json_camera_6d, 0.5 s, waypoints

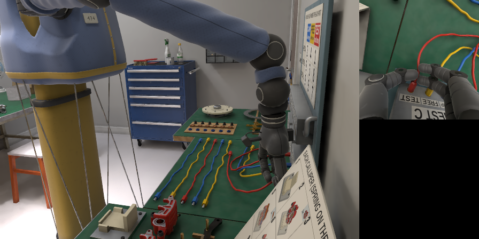R 265 171 819, 14 91 40, -4 -39 92, 0, tips 0 -13 158, 15 7 162, -15 5 162. Base. Camera 499, -5 -96 -29
{"arm": {"position": [0.265, 0.171, 0.819], "rotation": [-0.989, 0.147, 0.019, -0.041, -0.394, 0.918], "gripper": 0.000, "thumb": [0.000, -0.013, 0.158], "index": [0.015, 0.007, 0.162], "middle": [-0.015, 0.005, 0.162]}, "base": [0.000, 0.000, 0.000]}

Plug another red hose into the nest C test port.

{"arm": {"position": [0.263, 0.165, 0.817], "rotation": [-0.989, 0.147, 0.020, -0.040, -0.394, 0.918], "gripper": 0.002, "thumb": [0.000, -0.018, 0.158], "index": [0.015, 0.013, 0.160], "middle": [-0.015, 0.012, 0.160]}, "base": [0.000, 0.000, 0.000]}
